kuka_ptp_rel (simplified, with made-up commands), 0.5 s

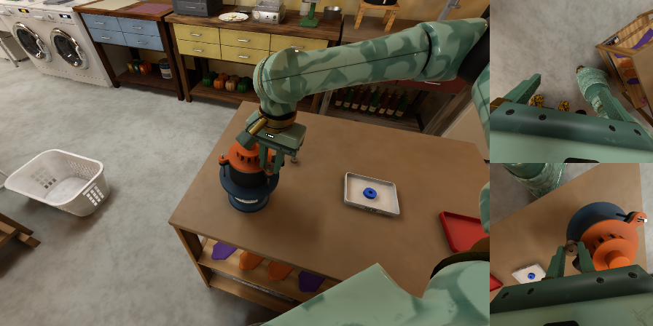R joints 109 50 -109 120 123 -94 149, 399 -213 202, -1 0 -100, 80 60 -1, 24. L joints 131 71 -107 104 154 -132 81, 404 402 358, 0 0 -100, 0 -100 0, 110. Torso joints 389. Base. Head -23 48. Camera 121 -31 574, 61 -26 -74, -39 -92 0

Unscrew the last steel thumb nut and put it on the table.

R: PTP_REL {A1 -6.19, A2 1.32, A3 7.67, A4 0.20, A5 0.35, A6 -5.88, A7 -47.66}
R: GRIP(0.0)
L: PTP_REL {A1 0.07, A2 0.04, A3 -0.01, A4 0.12, A5 0.04, A6 -0.03, A7 0.10}
